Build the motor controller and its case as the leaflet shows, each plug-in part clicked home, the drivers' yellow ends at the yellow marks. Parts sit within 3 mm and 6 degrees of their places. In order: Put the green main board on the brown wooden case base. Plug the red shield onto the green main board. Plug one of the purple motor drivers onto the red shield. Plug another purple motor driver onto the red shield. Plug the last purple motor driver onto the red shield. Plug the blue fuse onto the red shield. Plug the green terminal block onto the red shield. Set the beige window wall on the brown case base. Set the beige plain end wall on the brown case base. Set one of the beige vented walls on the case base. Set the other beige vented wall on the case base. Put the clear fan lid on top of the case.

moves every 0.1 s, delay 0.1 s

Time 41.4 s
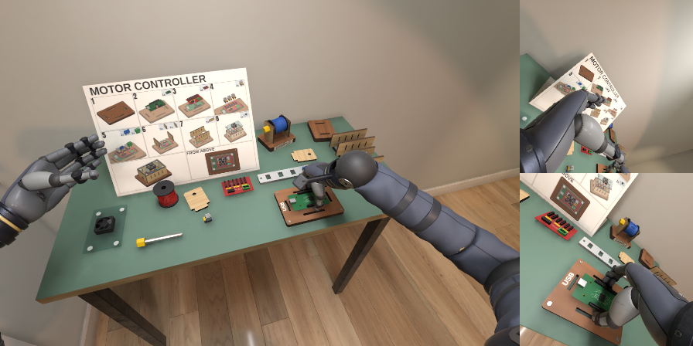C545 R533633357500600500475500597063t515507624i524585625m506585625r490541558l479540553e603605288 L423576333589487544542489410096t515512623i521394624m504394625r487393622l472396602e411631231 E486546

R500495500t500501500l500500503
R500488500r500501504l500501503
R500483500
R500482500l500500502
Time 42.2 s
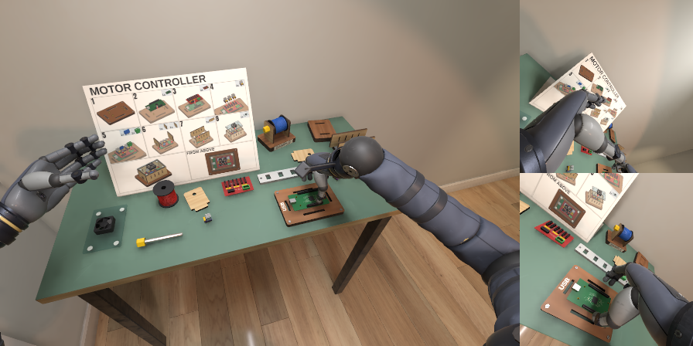C545 R533625357500600500475500597063t515508624i524585625m506586625r490541566l478539559e603603291 L423576333589487544542489410096t515512623i521394624m504394625r487393622l472396602e411631231 E486546

hold
Ri499501500m500499500
Rt500495500i498506501m499488496
Rt500488501i495514501m499467479
Rt500483499i494516499m499462461
Rt500485498i494513497m500473457
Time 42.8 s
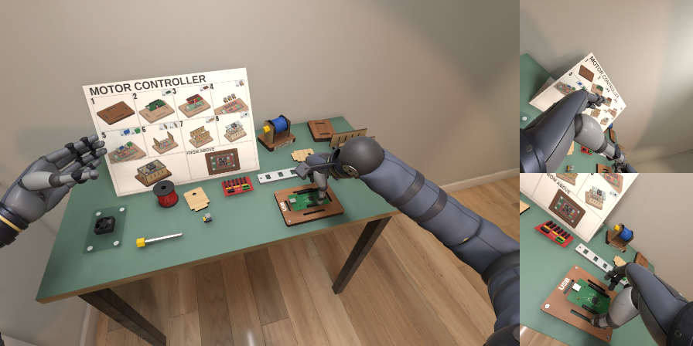C545 R533625357500600500475500597065t515500625i521596626m506562613r490540566l478539559e603603291 L423576333589487544542489410096t515512623i521394624m504394625r487393622l472396602e411631231 E486546

Ri498507498m501490470
Ri498504499m501497487
Rm501499495
hold
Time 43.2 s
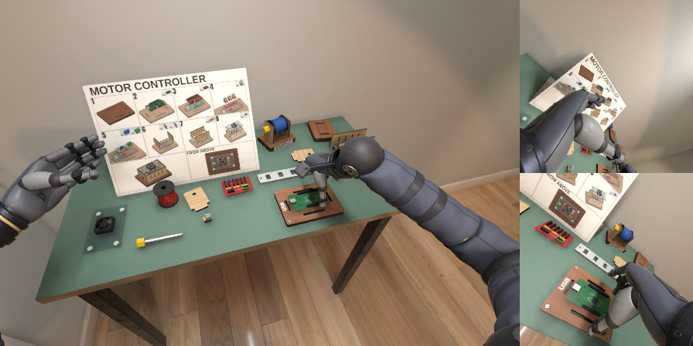C545 R533625357500600500475500597072t515488623i517606624m506544576r490540566l478539559e603603291 L423576333589487544542489410096t515512623i521394624m504394625r487393622l472396602e411631231 E486546

Rm500500499
R497497500t500514502i499492502
R490490502t500516500i499488502
R480487505500499500500t500516497i500489501
R470488508t500509494i500488495
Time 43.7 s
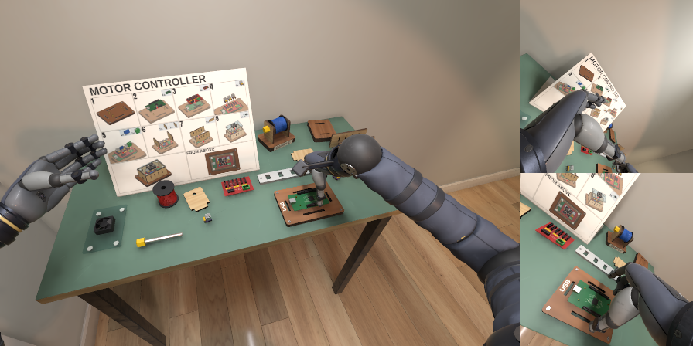C545 R531623358500600500475500597058t515498624i515599625m506543574r490540566l478539559e601603293 L423576333589487544542489410096t515512623i521394624m504394625r487393622l472396602e410631231 E486546

R463491509
R460494509t500507499i500494501m500500499
R459497510500499500500t500500499i500501501m500501500
R459499510i500499497m500500501
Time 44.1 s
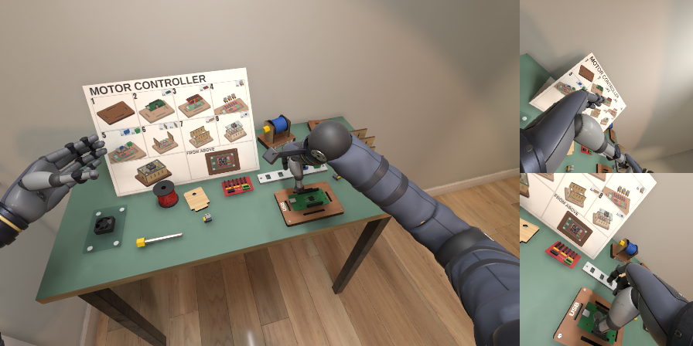C545 R518619361500600500474500597043t515508619i515587621m506543574r490540566l478539559e587605303 L424576333589487544543489410096t515512623i521394624m504394625r487393622l472396602e411631231 E486546

R459501510t499497499m500500501
R459503510
R459505510501499501500e467497512
R460508509
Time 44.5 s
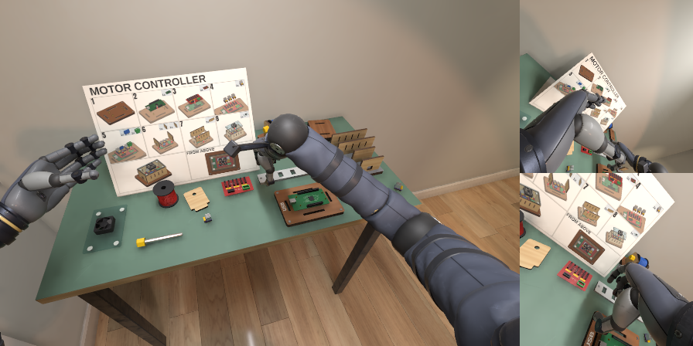C545 R498620366501600499473501596042t515508619i515586619m506544575r490540566l478539559e570606310 L424576333589487544543489410096t515512623i521394624m504394625r487393622l472396602e411631231 E486546

R464512508t501500500
R469516507
R479517505
R490517503500499500500
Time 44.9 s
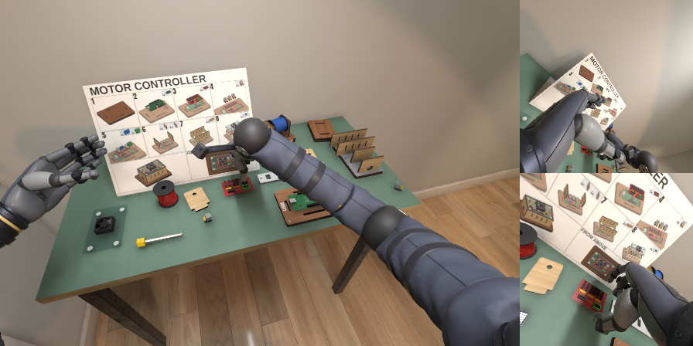C545 R482625370500600500472500596042t515507619i515586619m506544575r490540566l478539559e557605313 L424576333589487544543489410096t515512623i521394624m504394625r487393622l472396602e411631231 E486546

R498513501
R500506500
hold
hold
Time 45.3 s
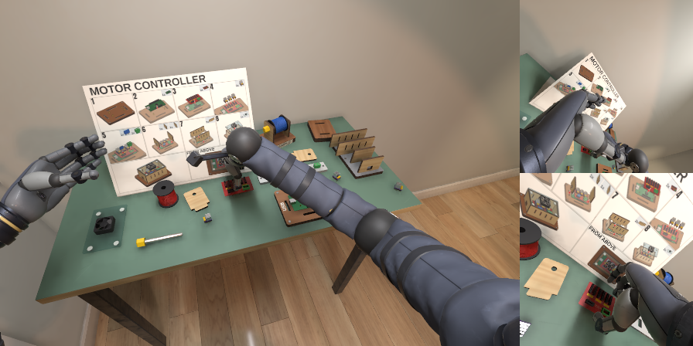C545 R479630371500600500471500596042t515507619i515586619m506544575r490540566l478539559e555607312 L423576333589487544542489410096t515512623i521394624m504394625r487393622l472396602e410631231 E486546

hold
hold
R500510500
R500520500
R500522500
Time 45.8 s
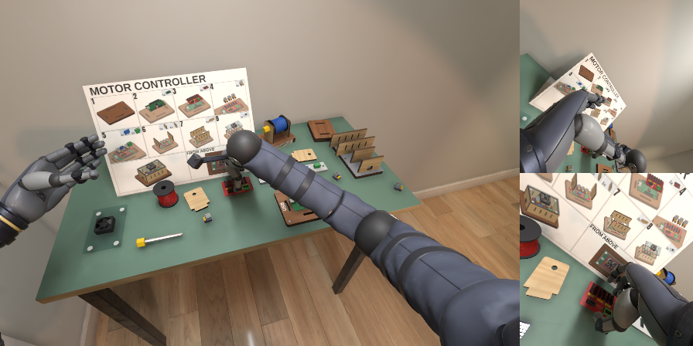C545 R479633371500600500471500596042t515507619i515586619m506544575r490540566l478539559e555607312 L423576333589487544542489410096t515512623i521394624m504394625r487393622l472396602e411631231 E486546

R500518500
R500511500
R500505500t500502497i500496494
R500503500t500505492i500495492
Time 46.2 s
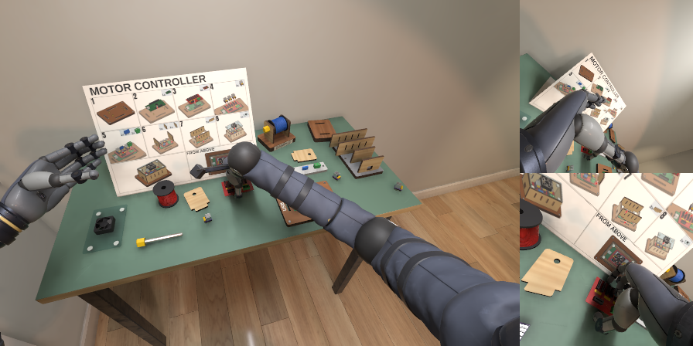C545 R479639371500600500471500596043t515507618i515586619m506544575r490540566l478539559e555610309 L423576333589487544542489410096t515512623i521394624m504394625r487393622l472396602e411631231 E486546

R500504500i500496492
Rt500505493i501496494
Rt501505495i501495496
Ri501495498
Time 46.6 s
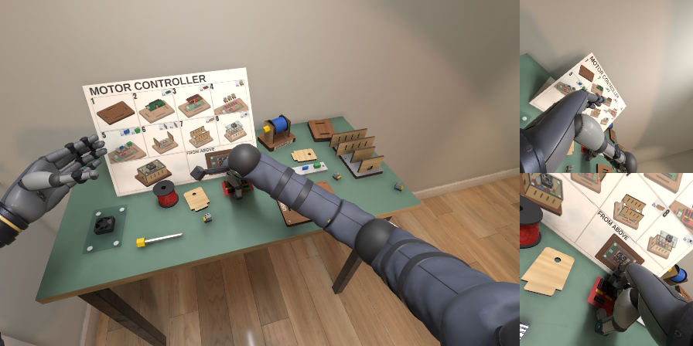C545 R479641371500600500471500596033t515513610i516579609m506544575r490540566l478539559e555610309 L423576333589487544542489410096t515512623i521394624m504394625r487393622l472396602e411631231 E486546

Rt501502498i500499499
Rt500504499i500496499m500500498
Rt500509499i501492498m500500497r500500497l501501498
Rt500513498i502488497m500500497
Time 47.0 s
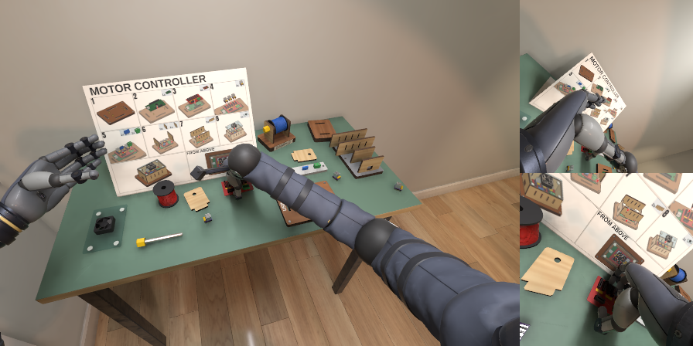C545 R479640371500600500471500596030t516516608i516578608m506544574r490540566l478539559e555610309 L423576333589487544542489410096t515512623i521394624m504394625r487393622l472396602e411631231 E486546

Rm500500497r500500497l501501497
R500498500t501514496i502488496m500500497r500500497
R500490500m500500497l500500498
R502480499m500500497r500500497l500500498
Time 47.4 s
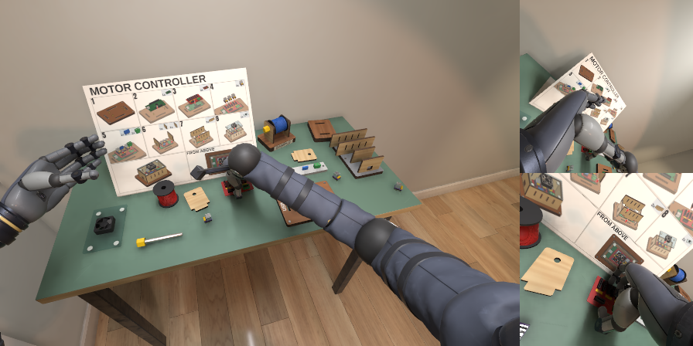C545 R479640371500600500471500596029t516516608i516577607m506544570r490540562l479540556e555610309 L423576333589487544542489410096t515512623i521394624m504394625r487393622l472396602e411631231 E486546

R510471497m500500497r500500497l500500498
R520467494e518490506
R531469492m500500497r500501497l500501498
R540476490500501500500
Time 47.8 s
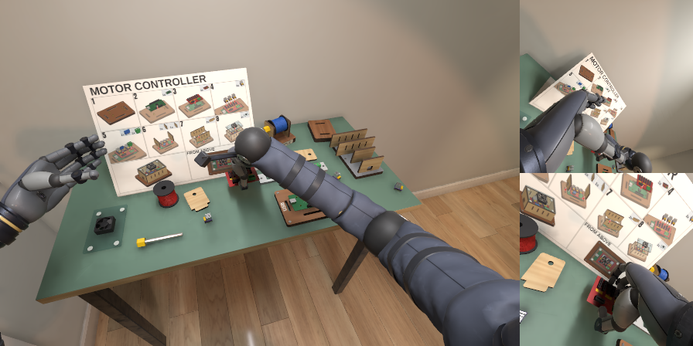C545 R485627369500600500471500596029t516516608i516577607m506544567r490540559l479540554e559607311 L424576333589487544542489410096t515512623i521394624m504394625r487393622l472396602e411632231 E486546

R544485488m500500497l500501498
R546490487
R547495487499501500500m500501498r499501499l500501499
R547498487
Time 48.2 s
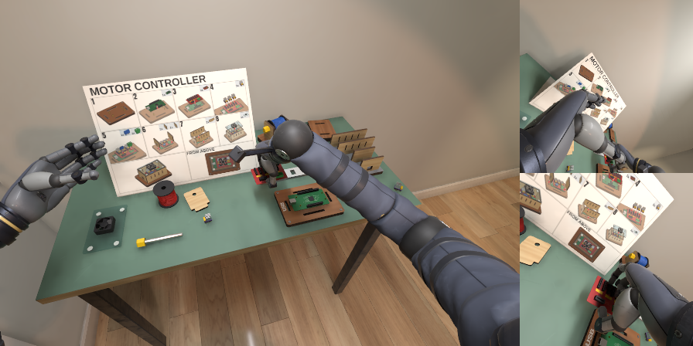C545 R505621364500600501473499596029t516516608i516577607m506544564r490541557l478541551e575606308 L423576333589487544542489410096t515512623i521394624m504394625r487393622l472396602e411631230 E486546

R547502487
R546507488
R540514489500501500500
R532519491
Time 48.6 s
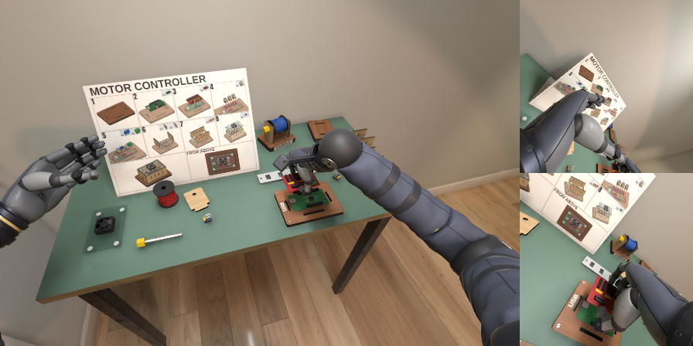C545 R525623359500600500473500596030t516516608i516577607m506545563r490542556l478542551e594605298 L423576333589487544542489410096t515512623i521394624m504394625r487393622l472396602e411631231 E486546

R518520495e519497483
R506519499e508500492
R501512500
hold
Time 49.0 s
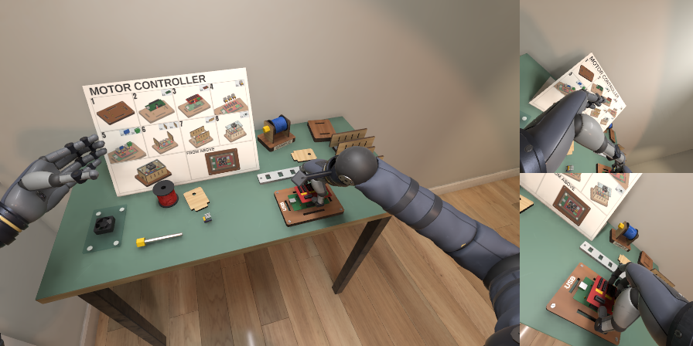C545 R531630357499600500474499597030t516516608i516577607m506545563r490542556l478542551e603604290 L423576333589487544542489410096t515512623i521394624m504394625r487393622l472396602e410631231 E486546

hold
hold
hold
hold
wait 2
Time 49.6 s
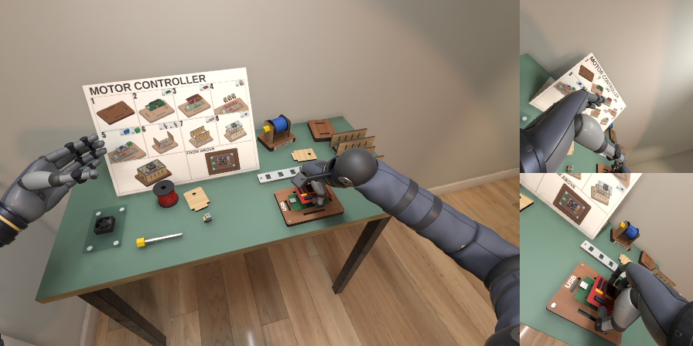C545 R531631357500600500474500597030t516516608i516577607m506545563r490542556l478542551e603604289 L423576333589487544542489410096t515512623i521394624m504394625r487393622l472396602e410631231 E486546

hold
R499502500499501499500
R499503500
R499504500499501499500
R500504499499501499500
R500504499500501499500
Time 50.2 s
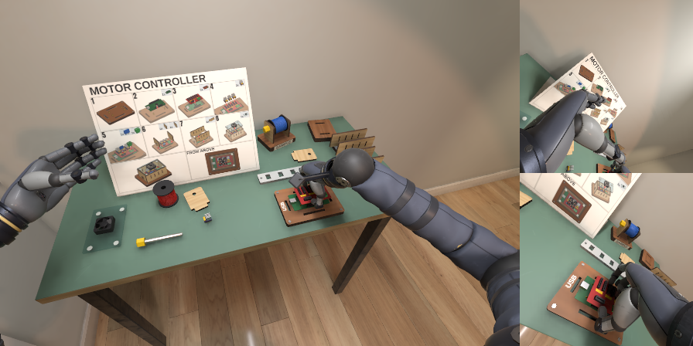C545 R531632356501600499475501597030t516516608i516577607m506545563r490542556l478542551e602605290 L424576333589487544542489410096t515512623i521394624m504394625r487393622l472396602e410631231 E486546

R500504500
R500504500
R500504500
hold
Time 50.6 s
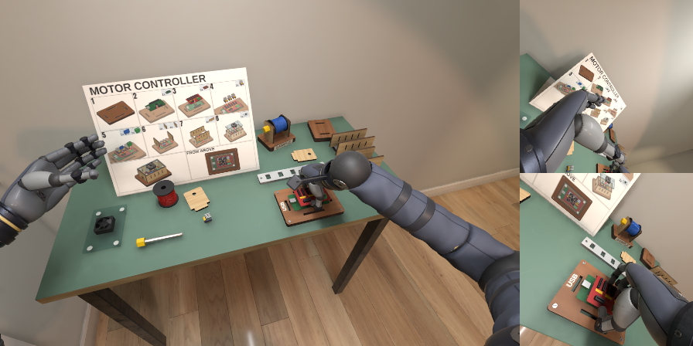C545 R531634357502600499476501597030t516516608i516577607m506545563r490542556l478542551e602605290 L423576333589487544542489410096t515512623i521394624m504394625r487393622l472396602e410631231 E486546

hold
R500504500
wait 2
R500502499
R500501499
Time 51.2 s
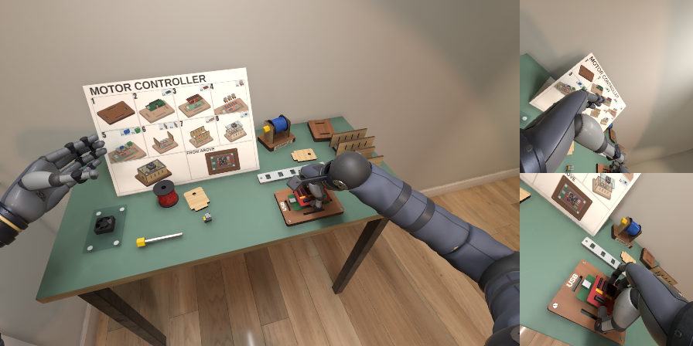C545 R531634357502600499476501597030t516516608i516577607m506545563r490542556l478542551e602606290 L423576333589487544542489410096t515512623i521394624m504394625r487393622l472396602e411631231 E486546

R501501500
R502500500
R501500499
R500501499
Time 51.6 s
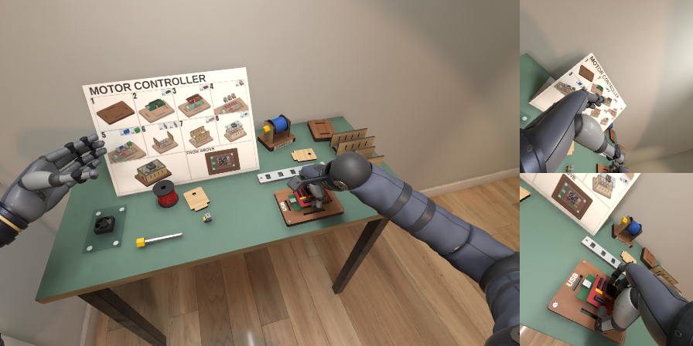C545 R531634356502600499476502597030t516516608i517577607m506545563r490542556l478542551e602605289 L423576333589487544542489410096t515512623i521394624m504394625r487393622l472396602e410631231 E486546

R500502500
hold
Ri501489497r500501499
hold
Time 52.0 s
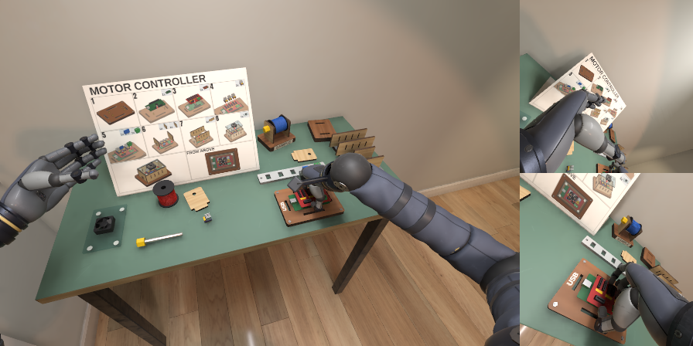C545 R532635356502600499476501597030t516516608i517577607m506545563r490542556l478542551e602606289 L423576333589487544542489410096t515512623i521394624m504394625r487393622l472396602e410631231 E486546

hold
R500502500
R500504500
R500506500
R501508500
R501510500
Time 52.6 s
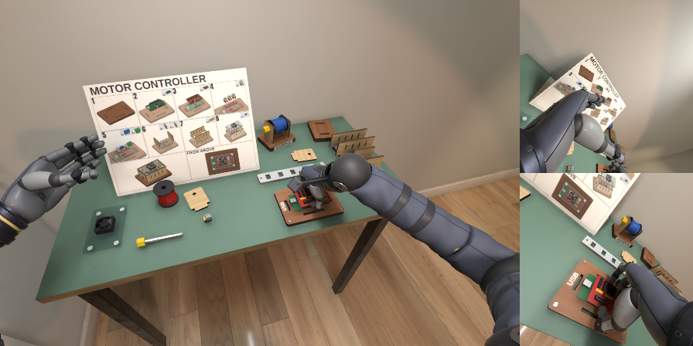C545 R531635357501600499476501597030t516516608i516577607m506545563r490543556l478542551e602606289 L423576333589487544542489410096t515512623i521394624m504394625r487393622l472396602e410631231 E486546

R501511500
hold
hold
hold
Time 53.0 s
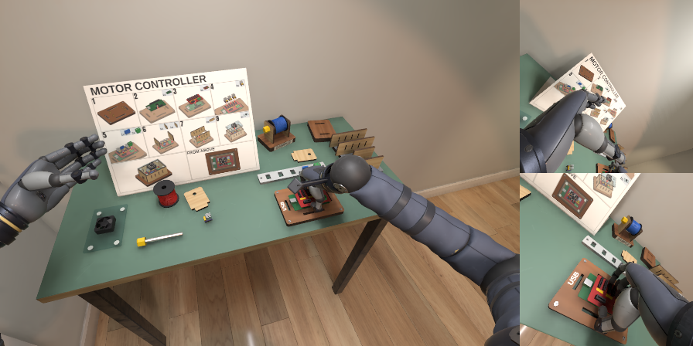C545 R532635357501600500476500597030t516516607i516578606m506545563r490543556l478542551e602606289 L424576333589487544542489410096t515512623i521394624m504394625r487393622l472396602e411631231 E486546

R501505500
R501501500t500510497i501491499
R501500500t500503499i500497500
Rt500499500i500500501
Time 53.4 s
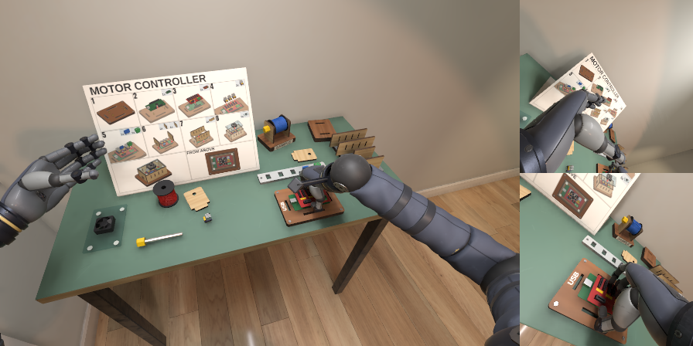C545 R532635356501600499476501597030t516517608i516578606m506545563r490543556l478542551e602606289 L424576333589487544542489410096t515512623i521394624m504394625r487393622l472396602e411631231 E486546

Rt499497500i499502503
R500501500t499496502i499503506
Rt499495505i499504508
Rt499493511i500507515m500499505r500499504l501498503
Rt500495510i501505512m500499506r500499503l500499503
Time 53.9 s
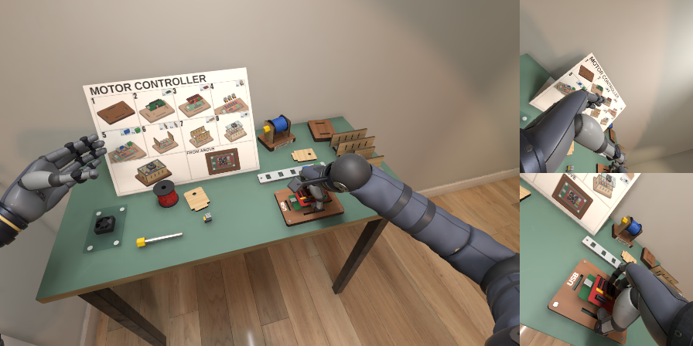C545 R532635356502600499476501597036t515512610i515581612m506545563r490543556l478542551e602606289 L424576333589487544542489410096t515512623i521394624m504394625r487393622l472396602e411631231 E486546

Ri500505507m500500507r500498507l500499504
Rt500499502i500501500m500500506r500499504l500499502
Ri499500498m500500505l501498504
Rt500499501r500500502
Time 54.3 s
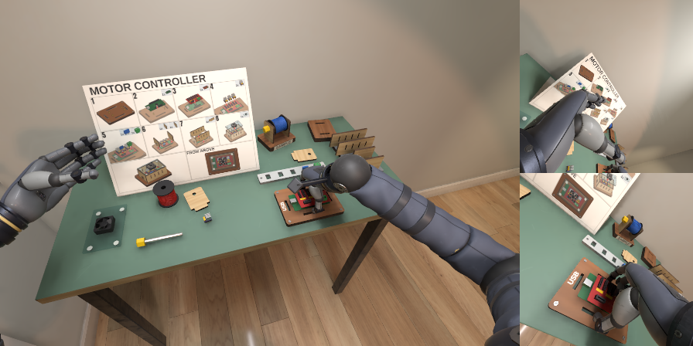C545 R532635356502600499476502597044t515507620i515588623m506544570r490541562l478540555e602606289 L423576333589487544542489410096t515512623i521394624m504394625r487393622l472396602e410631231 E486546

Rm500500502r500500502l501499504
Rr500500502l500500502
Rt499500500r500500502
R500498500t499500500r500500502
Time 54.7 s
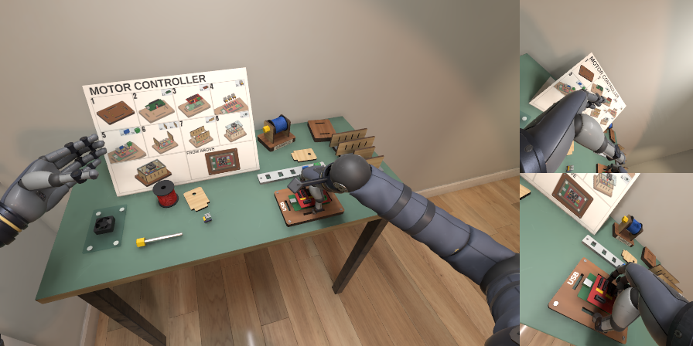C545 R532635356502600499476501597044t515506621i515587622m506544574r490540564l478539559e602606289 L423576333589487544542489410096t515512623i521394624m504394625r487393622l472396602e410631231 E486546

R500491500
R500483500
R500480500t501500500
R500481500
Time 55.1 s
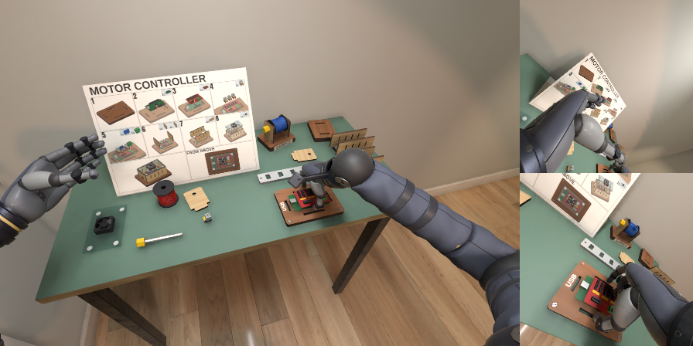C545 R531632356502600499476501597044t514507621i515587622m506544574r490540566l478539559e602605290 L423576333589487544542489410096t515512623i521394624m504394625r487393622l472396602e410631231 E486546

R500488500
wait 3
Rt500499500i500501500
Rt500495501i500506502
Rt501489503i500511503
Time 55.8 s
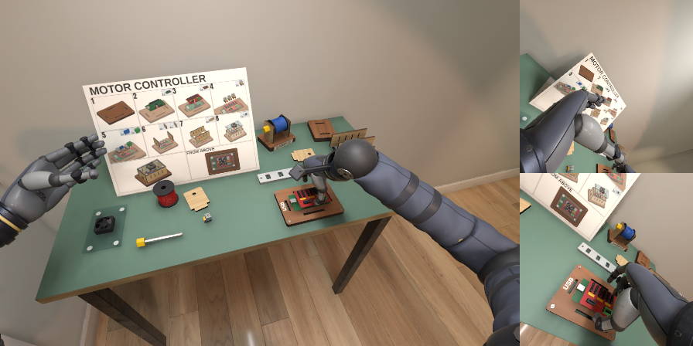C545 R532626356502600499476501597044t515507621i515587622m506544574r490540566l478539559e602603292 L423576333589487544542489410096t515512623i521394624m504394625r487393622l472396602e410631231 E486546

Rt500485503i500514503
Rt502486501i501512500
Rt500492499
Rt499497499
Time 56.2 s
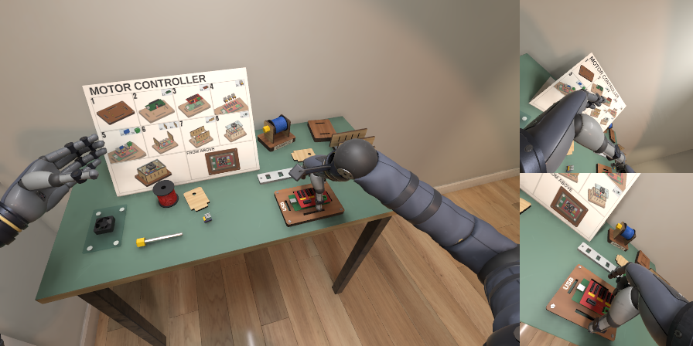C545 R531626356502600499476501597067t516491624i515603624m506544574r490540566l478539559e602603292 L423576333589487544542489410096t515512623i521394624m504394625r487393622l472396602e410631231 E486546

hold
hold
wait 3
R497494499t500508502i500492502
R492489498500499500500t500516502i500482502
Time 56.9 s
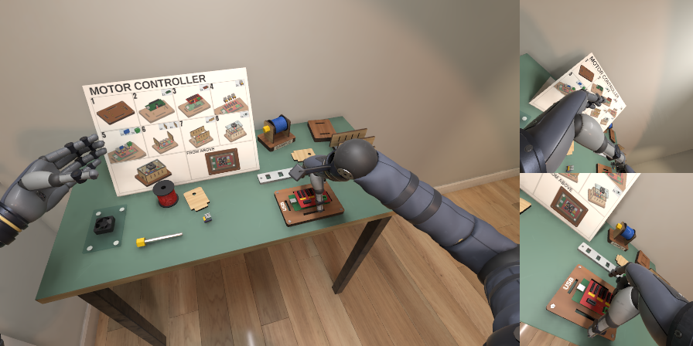C545 R531626356502600499476501597072t515488623i515606623m506544574r490540566l478539559e602603292 L423576333589487544542489410096t515512623i521394624m504394625r487393622l472396602e410631231 E486546

R483488497t500516501
R476489495501499500500t500511500i500488500
R472491494501498500500t500509500i500489500
R470493493501498500500t500512500i500488500
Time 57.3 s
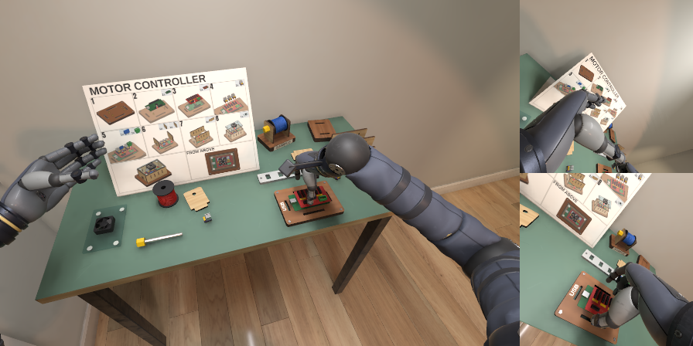C545 R525622355502600499475501597046t515504625i515588625m506544574r490540566l478539559e596604296 L423576333589487544542489410096t515512623i521394624m504394625r487393622l472396602e410631231 E486546

R468494493501498501500t500512500i500488500
R468495493500498501500t500509500i500488500
R468497493500498500500t500508500i500495500
R468498493501497500500t500509500i500495500
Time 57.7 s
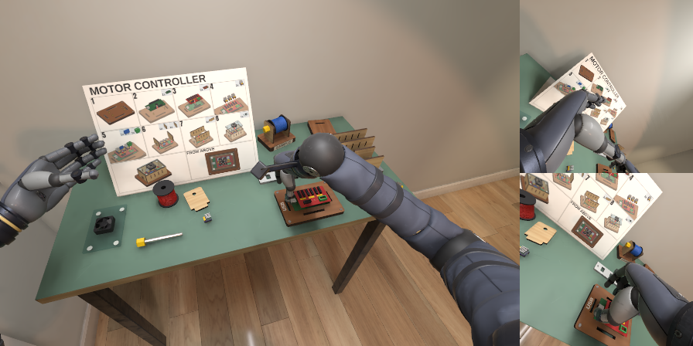C545 R511619352501600500472500596027t515517625i515573626m506544574r490540566l478539559e585607302 L423576333589487544542489410096t515512623i521394624m504394625r487393622l472396602e410631231 E486546

R468499493501498501500t500500499i500496499
R468499493500498501500t501506498i501488498m500500499r500500498l501500499
R468500493501498501500t500502500i500499500m500500501r500499500l501500500
R468500493501498501500t501511499i501494499m500500499r500500499l501500499e475500507
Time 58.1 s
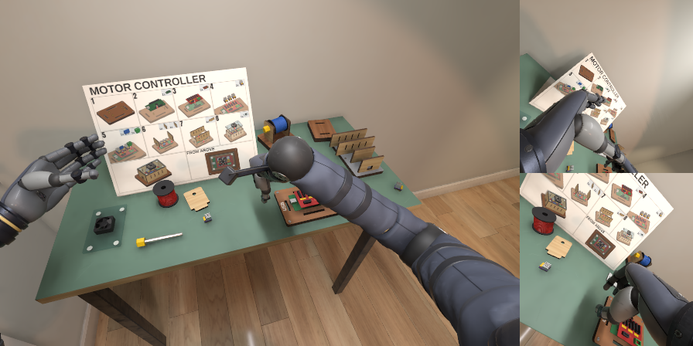C545 R497618349500600501469499595018t515522624i516566625m506544574r490540566l478539559e573609306 L423576333589487544542489410096t515512623i521394624m504394625r487393622l472396602e410631231 E486546

R468501493500498501500t500500501i499504501m500500501r500500501l500500501
R468502494501498500500t500502500i500497500
R468503493501497500500t499498501i498504501
R468504493i499502500
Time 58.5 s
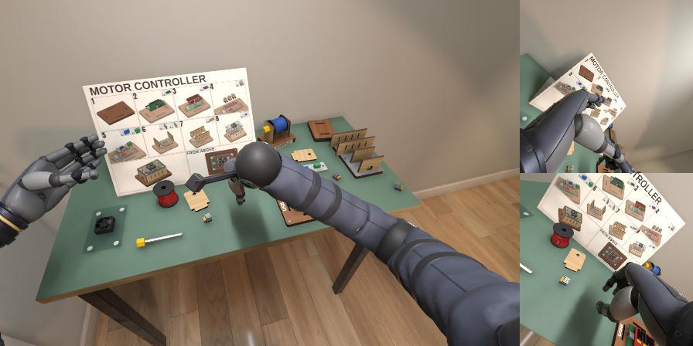C545 R485619347499600502466498594011t516528624i516564625m506544574r490540566l479539559e561610309 L423576333589487544542489410096t515512623i521394624m504394625r487393622l472396602e411631231 E486546

R470505493501498501500
R472507493501498501500
R476509494
R482511496500499501500
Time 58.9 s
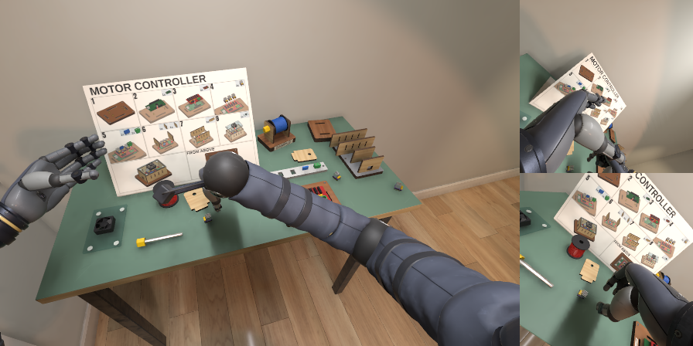C545 R469621343499600503463497593013t515527625i515566625m506544574r490540566l479539560e551611309 L424576333589487544542489410096t515512623i521394624m504394625r487393622l472396602e411631231 E486546

R491512498
R497511499
R500507500
hold
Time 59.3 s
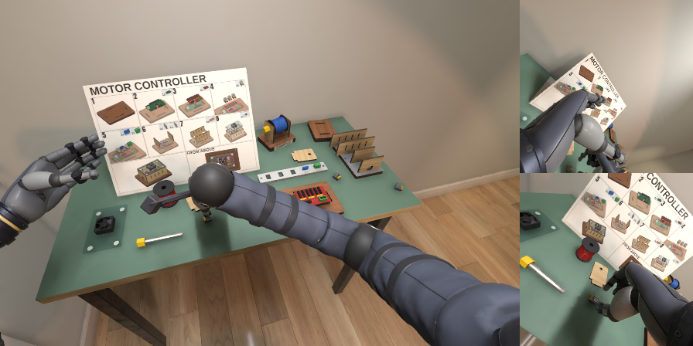C545 R464626342498600503462496592013t515527625i515567625m506544575r490540566l479539560e548612307 L424576333589487544542489410096t515512623i521394624m504394625r487393622l472396602e411631231 E486546

hold
hold
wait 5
R500510500
R500519501
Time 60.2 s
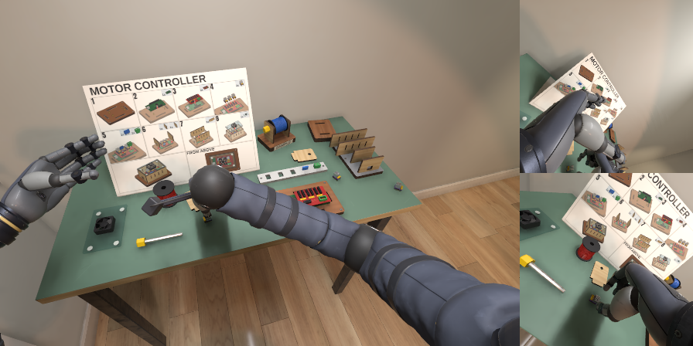C545 R464627342498600503462496592013t515527625i515567625m506544575r490540566l479539560e548613307 L423576333589487544542489410096t515512623i521394624m504394625r487393622l472396602e411631231 E486546

R500521501e506504496
R500516501501500500500t500506499i500497500
R500510500t500507499i500496500
R500505500i500496500
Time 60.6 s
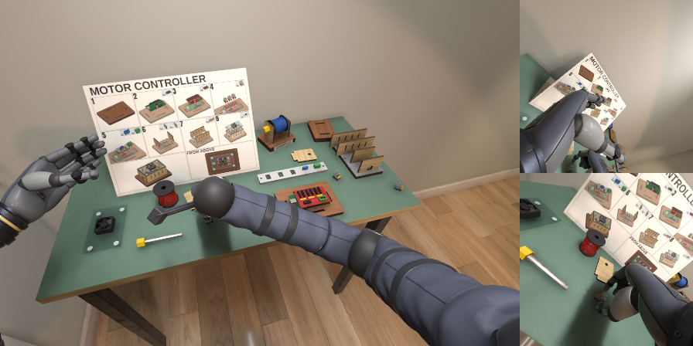C545 R464635343498600504462496592012t515528625i515566625m506544574r490540566l479539560e550614305 L423576333589487544542489410096t515512623i521394624m504394625r487393622l472396602e411631231 E486546

Rt500504500i500496500
Rt500503500i500496500
Ri501496500
Rt500503500i501495500
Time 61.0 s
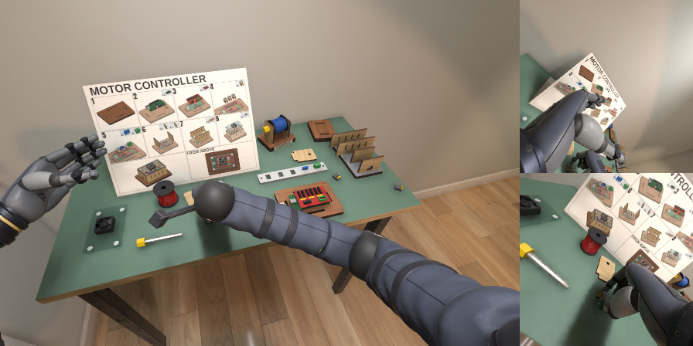C545 R464636343498600504462496592003t515534624i515561625m506544574r490540566l479539560e550615305 L423576333589487544542489410096t515512623i521394624m504394625r487393622l472396602e411631231 E486546

Rt500502499i500497499
Rt501506498i501494498m500500498r500500498l500500498
Rt501511496i501490496m500500497r500500497l501500497
hold
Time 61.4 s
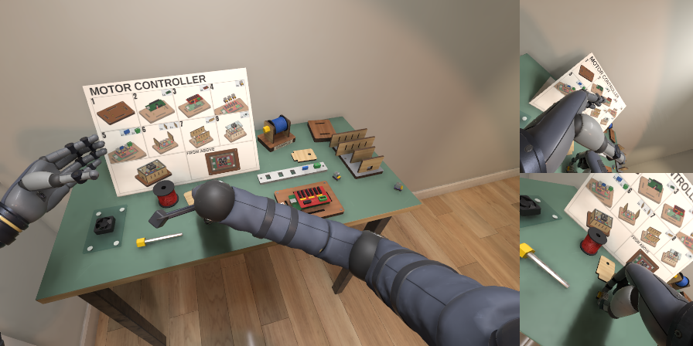C545 R464636343498600504462496592002t515535624i516559625m506544574r490540566l478539559e550615305 L423576333589487544542489410096t515512623i521394624m504394625r487393622l472396602e411631231 E486546

Rt501511497m500500497r500500497l501501497
Rm500500497r500500497
R501498500m500500497l501501498
R502489500500499500500i502490497m500500497r500500497l500500498
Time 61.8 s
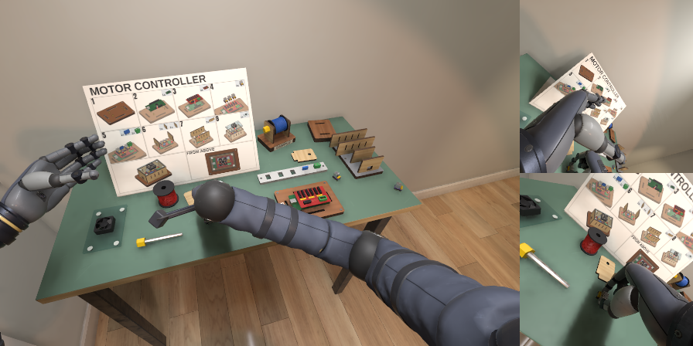C545 R464636343498600504462496592001t515536624i516559625m506544570r490540561l479540555e550615305 L424576333589487544542489410096t515512623i521394624m504394625r487393622l472396602e411631231 E486546

R505480501500497500500
R517475504500491500500m500500497r500501497l500500498
R530474508500484500500
R540478511499478500500m500500497r500501498l500501498
